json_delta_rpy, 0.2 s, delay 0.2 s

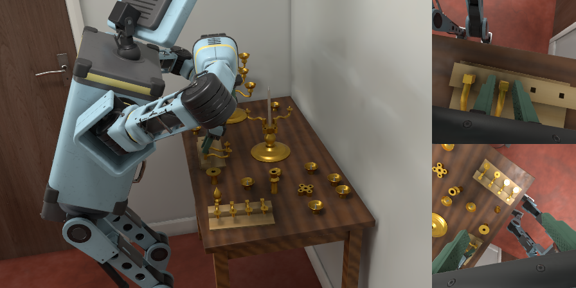R 338 -149 383, 0 0 -100, -70 -71 0, 110. L 314 243 51, -45 2 -89, 6 100 0, 26. Base. Camera 179 -1474 1055, 9 86 -50, 99 -15 -8

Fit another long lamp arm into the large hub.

{"left": {"position": {"x": -0.9, "y": -0.5, "z": -0.3}, "grip": 0.00}}
